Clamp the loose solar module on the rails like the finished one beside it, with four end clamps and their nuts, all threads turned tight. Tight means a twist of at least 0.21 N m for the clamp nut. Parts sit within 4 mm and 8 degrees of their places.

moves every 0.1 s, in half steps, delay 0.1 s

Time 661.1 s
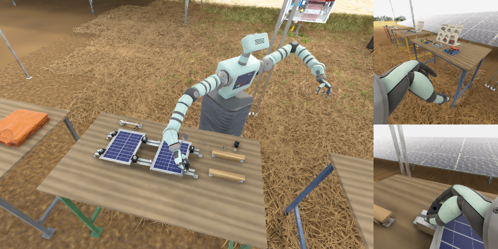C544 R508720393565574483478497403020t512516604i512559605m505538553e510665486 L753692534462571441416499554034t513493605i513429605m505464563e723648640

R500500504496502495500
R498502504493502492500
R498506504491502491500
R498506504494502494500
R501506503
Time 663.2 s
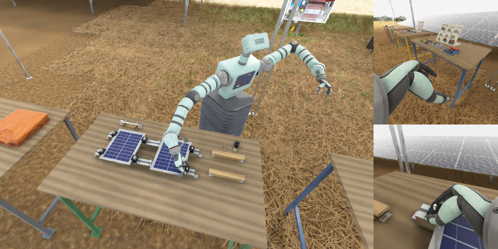C544 R508727393565574483477498403019t513516604i512559605m505538553e511669485 L753692534462571441416499554034t513493605i513429605m505464563e723648640

Rt500505499i501495499
Rt500499500i500501500
Rt500499500i499501500
Rt500498500i499502500
Rt500498500i500502500
Rt500495500i500507500m500500501
Rm500499505
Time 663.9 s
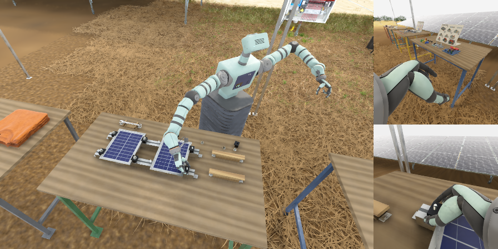C544 R508727393565574483477498403024t513513605i512562605m505538553e511669485 L753692534462571441416499554034t513493605i513429605m505464563e723648640

Rt500498500
Ri501501500m500500505
R498494504t500501500m500500505
R495488504
R493480505m500499503
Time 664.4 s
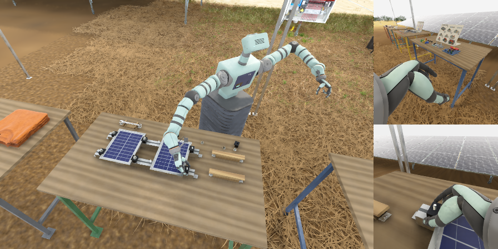C544 R508727393565574483477498403029t512510605i513568605m505537560e511669485 L753692534462571441416499554034t513493605i513429605m505464563e723648640

R489462508500498500500
R493446512500494500500m500500501
R509444525500482500500
R530452537500470500500
R553468549501456498500
